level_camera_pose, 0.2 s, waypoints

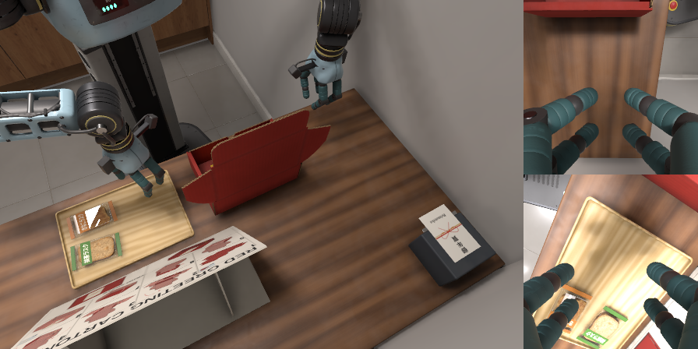R -247 649 364, 1 100 0, 84 -1 -54, 61, tips 18 -39 130, 19 39 131, -19 39 131, -19 -39 131. L 153 616 577, 0 100 0, -46 0 89, 22, tips 19 19 131, 19 -19 131, -19 -19 131, -19 19 131. Base. Camera 774, 3 87 50, 100 -3 0
R438662341501600500584499446061t500500500i500500500m500500500r500500500 L538654394500600500454500589022t500500500i500500500m500500500r500500500 B500500500

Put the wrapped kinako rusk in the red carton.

R419665334500600500555500416062i500501500 Lt500501500
